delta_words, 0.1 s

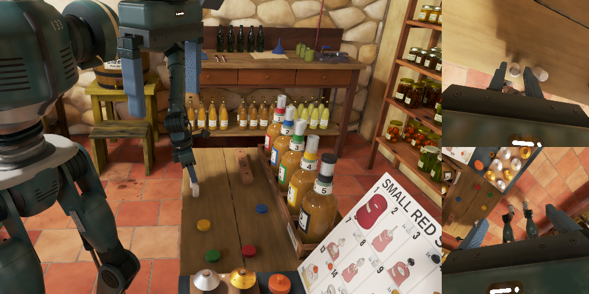R -70 147 447, 0 100 0, -51 0 -86, 110. L -78 612 983, 25 97 6, 21 0 -98, 33. Base. Camera 655, 1 45 89, 100 -3 0

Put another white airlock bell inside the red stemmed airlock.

L right 0 close 15 B500500500
